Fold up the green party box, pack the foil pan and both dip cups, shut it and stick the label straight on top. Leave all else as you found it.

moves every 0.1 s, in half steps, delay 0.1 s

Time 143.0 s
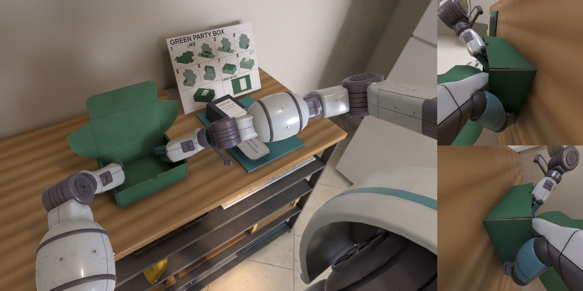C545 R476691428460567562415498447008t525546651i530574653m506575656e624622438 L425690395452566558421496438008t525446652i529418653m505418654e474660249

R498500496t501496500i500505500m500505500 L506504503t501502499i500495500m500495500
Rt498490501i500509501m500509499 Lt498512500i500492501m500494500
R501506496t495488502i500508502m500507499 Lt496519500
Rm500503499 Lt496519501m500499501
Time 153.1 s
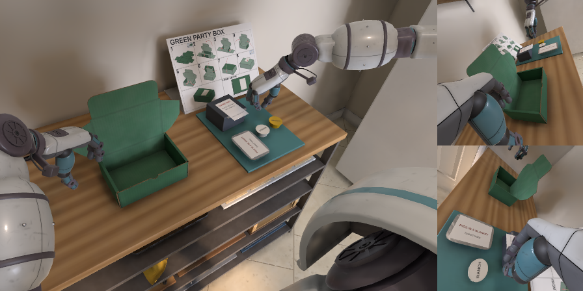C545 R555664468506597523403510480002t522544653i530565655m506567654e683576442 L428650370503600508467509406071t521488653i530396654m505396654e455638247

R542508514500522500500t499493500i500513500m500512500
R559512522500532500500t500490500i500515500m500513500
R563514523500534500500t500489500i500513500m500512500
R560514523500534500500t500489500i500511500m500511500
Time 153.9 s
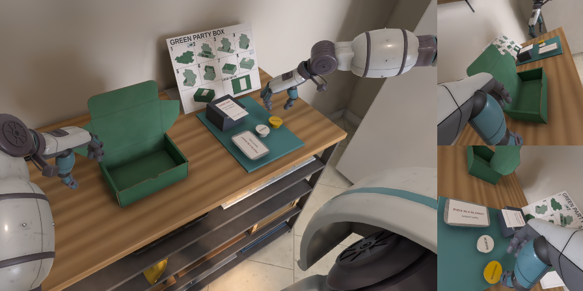C545 R575669476513597519402510516047t521525653i530592655m506592654e697577435 L428650370503600509467509406071t521488653i530396654m505396654e455638247

R504522504t500489500i500511500m500510500
Rt500489500i500511500m500510500
Rt500489500i500510500m500511500
Rt500491500i500508500m500509500
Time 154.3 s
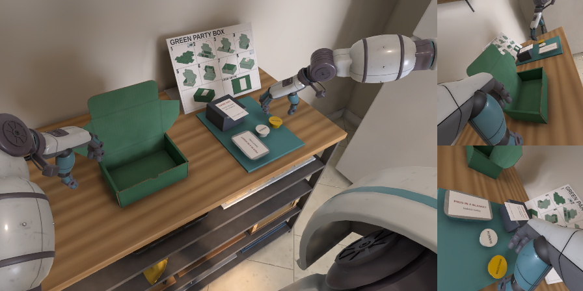C545 R577675477514597518402510517075t521511653i530606655m505606654e697579435 L428650370503600508467509406071t521488653i530396654m505396654e455638247

hold
hold
hold
Re503514497
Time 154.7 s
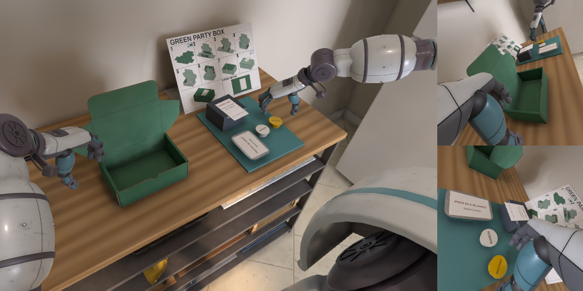C545 R577675476514597519402511517092t521502653i530614655m505614654e697579435 L428650370503600508467509406071t521488653i530396654m505396654e455638247

Re505526494
Re507530493
Re507530493
Re507530493
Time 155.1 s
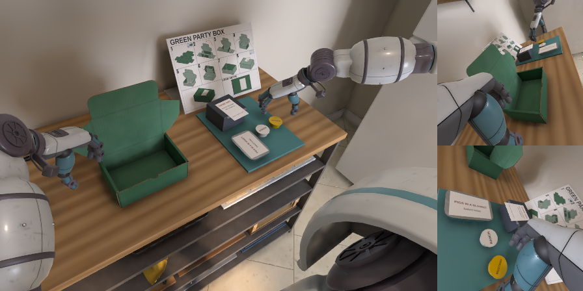C545 R577675476514597518402511517092t521502653i530614655m505614654e698583434 L428650370503600508467509406071t521488653i530396654m505396654e455638247

Re505530491
Re505528491
Re505528491
Re503532491
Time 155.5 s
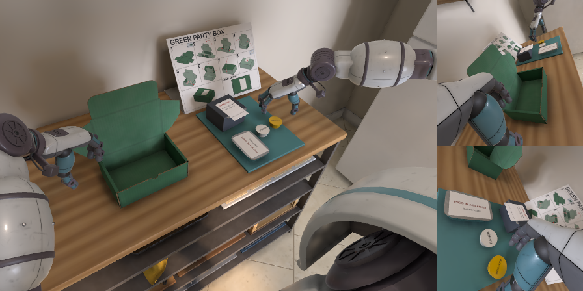C545 R577675477514597519402510517092t521502653i530614655m505614654e699589432 L428650370503600509467509406071t521488653i530396654m505396654e455638247

Re504530490
Re503530491
Re503532491
Re501532490
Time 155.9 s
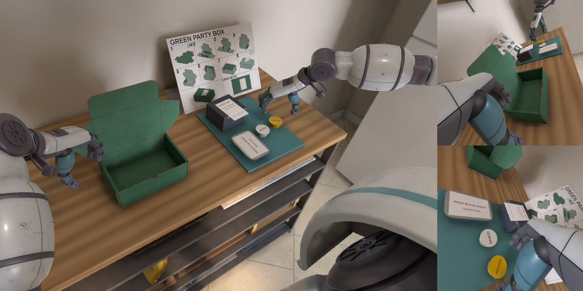C545 R577675477514597519402511517092t521502653i530614655m505614654e700596430 L428650370503600508467509406071t521488653i530396654m505396654e455638247

Re501530490
Re500532489
Re500536489
Re498534487
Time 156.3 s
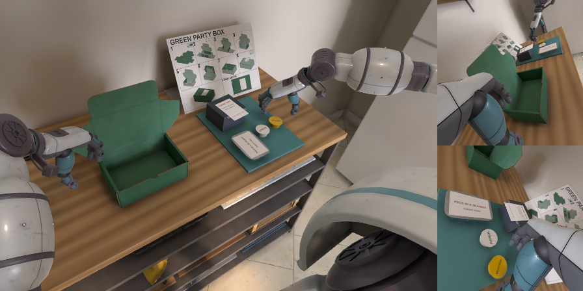C545 R577675476514597518402511517092t521502653i530614655m505614654e701603428 L428651370503600508467509406071t521488653i530396654m505396654e455638247

Re498538487
R500500500e497538486
Re495540485
Re495540485
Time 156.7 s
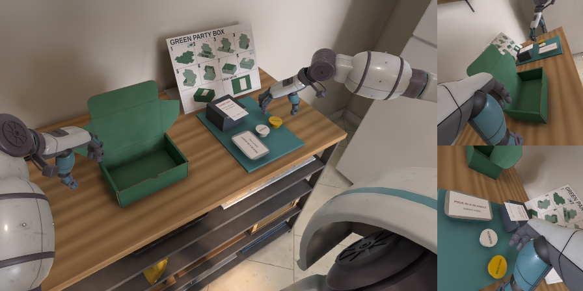C545 R577675476514597518402511517092t521502653i530614655m505614654e700611425 L428651370503600508467509406071t521488653i530396654m505396654e455638247

Re492542485
Re494538486
hold
R500500500
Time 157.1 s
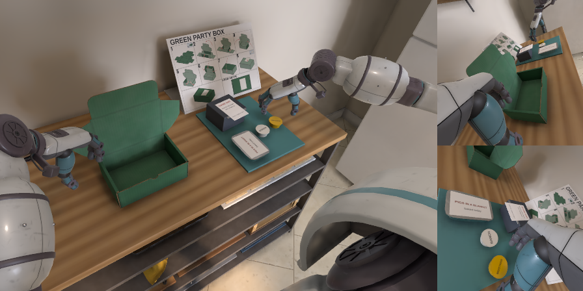C545 R577675477513597519402510517092t521502653i530614655m505614654e699619421 L428650370503600508467509406071t521488653i530396654m505396654e455638247

hold
hold
R500538500t500505500i500498500m500496500
R503572500500502500500t500506500i500496500m500495500
R503570500t500506500m500495500
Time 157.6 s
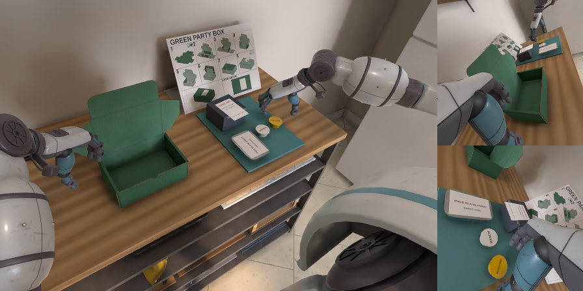C545 R577678477514597519402510517091t521503653i530614655m505614654e699621421 L428650370503600508467509406071t521488653i530396654m505396654e455638247

R500540503t500505500i500496500m500495500
R500520500t500505500i500496500m500495500
R501510499t500505500i500496500m500495500
R500502500t500504500i500496500m500495500
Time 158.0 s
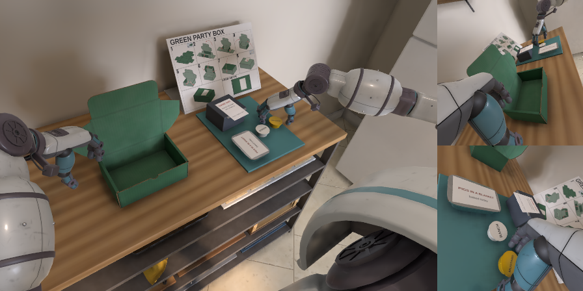C545 R577689477514597519402511517078t521510653i530608655m506607654e698625419 L428650370503600508467509406071t521488653i530396654m505396654e455638247

Rt500504500i500496500m500495500
Rt500504500i500496500m500495500
Rt500504500i500495500m500495500
Rt500504500i500495500m500495500
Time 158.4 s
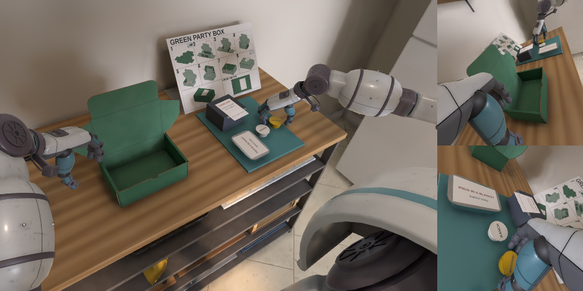C545 R577689477514597519402510517067t521515653i530604655m506600654e698625419 L428650370503600508467509406071t521488653i530396654m505396654e455638247

Rt500504500i500495500m500495500
Ri500495500m500495500
Rt500503500i500495500m500495500
Rt500503500i500495500m500495500
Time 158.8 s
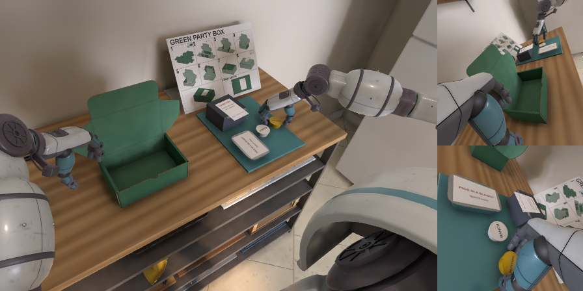C545 R577689477514597519402510517057t521520653i530598655m506594654e698625419 L428650370503600508467509406071t521488653i530396654m505396654e455638247

Rt500499500i500495500m501500500
Ri500495500m500501500
Ri500494500
Ri500494500
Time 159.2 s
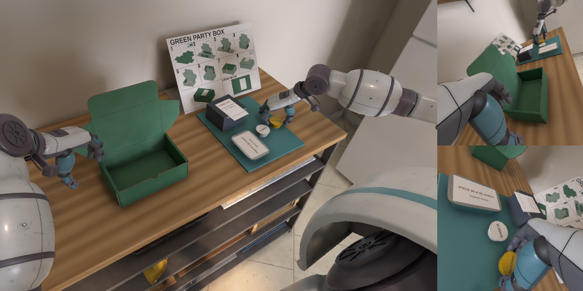C545 R577689477514597519402511517053t521519653i530592655m506593655e698625419 L428650370503600508467509406071t521488653i530396654m505396654e455638247

Ri500494500
Rt500505500i500499500m500499500
Rt501510499i500497499m500497499
Rt501514498i500495498m500496499
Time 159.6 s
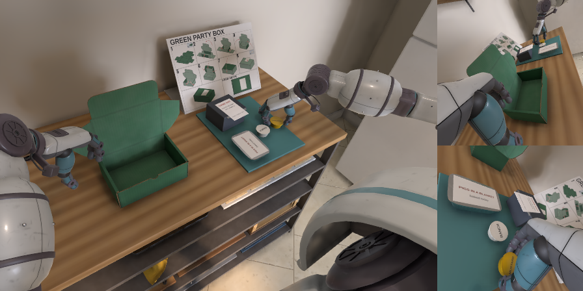C545 R577689477514597519402511517052t521518653i530588655m506593655e698625419 L428650370503600508467509406071t521488653i530396654m505396654e455638247

R501500499t501511499
Rt501511499i500491498m500496499
hold
hold
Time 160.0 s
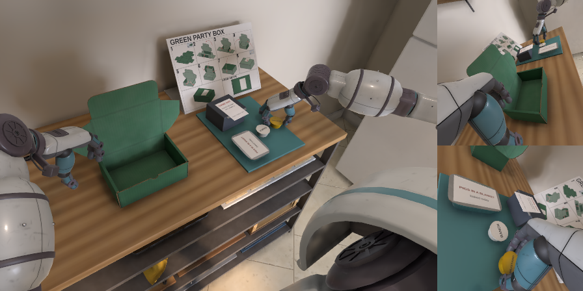C545 R577689476514597519402511517049t521521653i530589654m506591654e698625419 L428650370503600508467509406071t521488653i530396654m505396654e455638247

R500486500
R500470500
R500450500
R497436497
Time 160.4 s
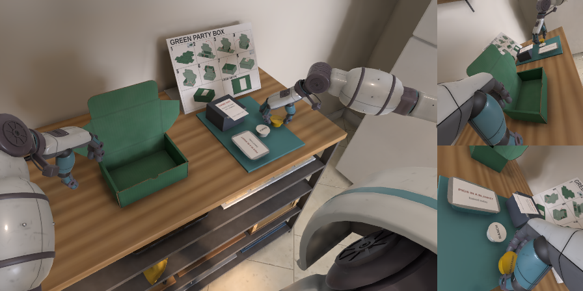C545 R577686476514597519402510517049t521521653i530588654m506591654e699624419 L428650370503600508467509406071t521488653i530396654m505396654e455638247

R488426495500498500500
R478428488500494500500
R452434475499486499500
R425446463499480499500
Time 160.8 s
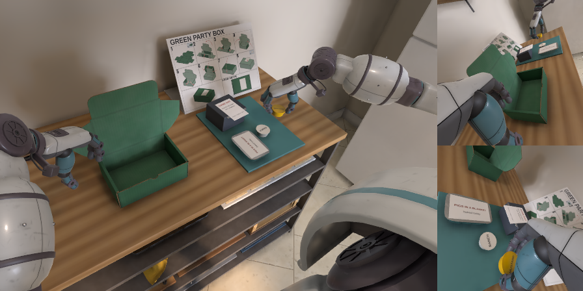C545 R575671475513597519402510515049t521521653i530588654m506591654e698620422 L428650370503600508467509406071t521488653i530396654m505396654e455638247

R405468450500478500500
R396490441500478500500
R393500439500478500500
R392500437500476500500
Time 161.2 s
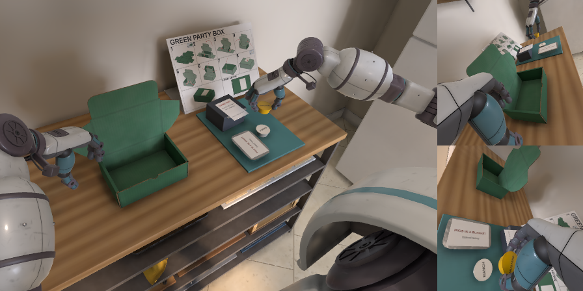C545 R556663465510597521401510500049t521521653i530588654m506591654e683625428 L428651370503600508467509406071t521488653i530396654m505396654e455638247

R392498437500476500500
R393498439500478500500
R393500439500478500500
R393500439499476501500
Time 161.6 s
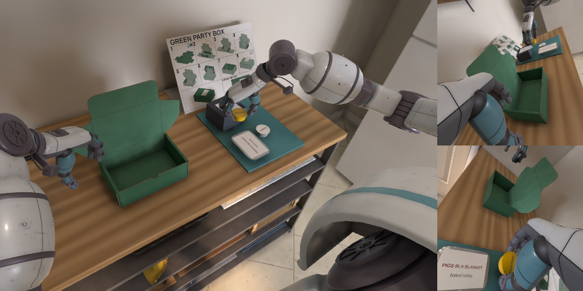C545 R532663452507597522402511482049t521521653i530588654m506591654e661632431 L428650370503600508467509406071t521488653i530396654m505396654e455638247

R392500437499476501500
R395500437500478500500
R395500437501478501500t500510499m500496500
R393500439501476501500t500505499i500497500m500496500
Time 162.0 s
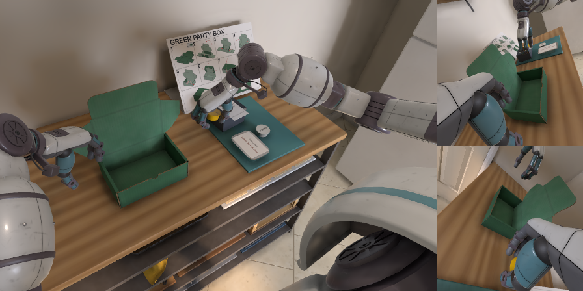C545 R508663438503597523407511466035t522530652i530581653m506588653e638635432 L428650370503600508467509406071t521488653i530396654m505396654e455638247

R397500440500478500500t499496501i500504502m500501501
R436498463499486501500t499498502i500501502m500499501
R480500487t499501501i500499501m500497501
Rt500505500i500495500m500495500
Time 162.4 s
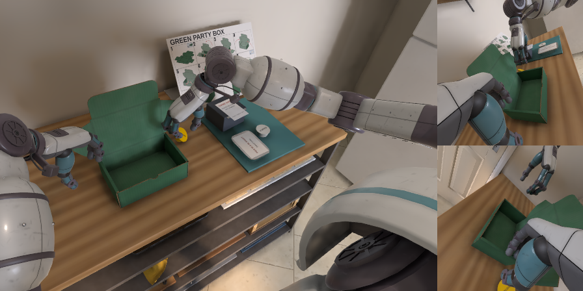C545 R488663426500597523413511452035t522530653i530583655m506587654e617635430 L428651370503600508467509406071t521488653i530396654m505396654e455638247

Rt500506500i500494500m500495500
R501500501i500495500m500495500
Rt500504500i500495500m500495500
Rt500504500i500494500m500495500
